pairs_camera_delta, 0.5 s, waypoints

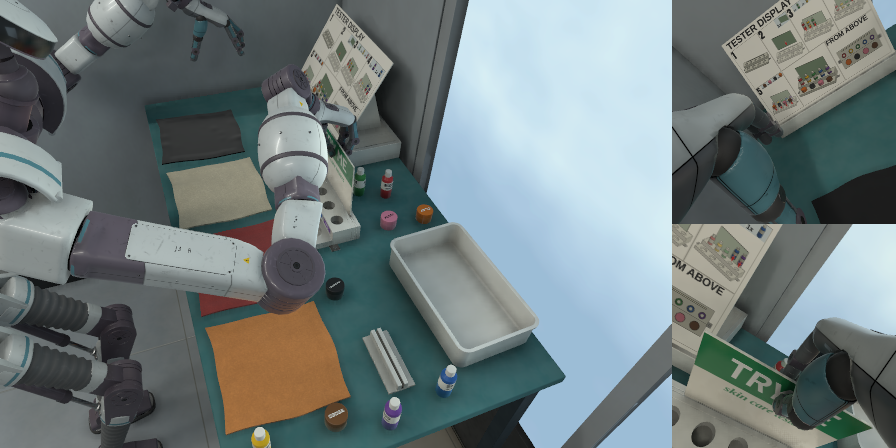R 0 -193 1310, 4 69 73, 94 -27 21, 0, tips 22 47 152, 30 65 154, 5 67 154. L -365 -527 1545, -4 71 70, -93 24 -29, 119, tips 21 13 152, 30 -130 154, 6 -130 154. Base. Camera 968, 4 -71 -70

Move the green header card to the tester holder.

R: position x=-1 y=+5 z=+5 thumb thumb_x=+2 thumb_y=+21 thumb_z=-8 index index_x=-1 index_y=-14 index_z=-6 middle middle_x=+0 middle_y=-5 middle_z=-2 | L: position x=+0 y=+0 z=+0 | base forward=+0 left=+0 turn_left=+0.0
